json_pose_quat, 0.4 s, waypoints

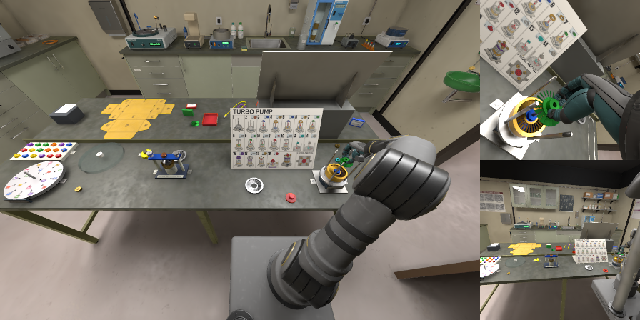R 454 -289 178, 6 0 -100, 100 0 6, 17, tips 13 22 104, 17 53 105, 4 51 105. Base. Head 0 50. Camera 16 158 688, 64 0 -77, 0 -100 0
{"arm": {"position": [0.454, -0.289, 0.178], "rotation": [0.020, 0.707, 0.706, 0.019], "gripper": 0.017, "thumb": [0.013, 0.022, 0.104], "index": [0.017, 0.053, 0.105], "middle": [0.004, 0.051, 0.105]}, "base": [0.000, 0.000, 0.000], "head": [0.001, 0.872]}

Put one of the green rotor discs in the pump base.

{"arm": {"position": [0.454, -0.289, 0.131], "rotation": [0.021, 0.707, 0.706, 0.018], "gripper": 0.002, "thumb": [0.014, 0.025, 0.104], "index": [0.017, 0.050, 0.105], "middle": [0.004, 0.052, 0.105]}}
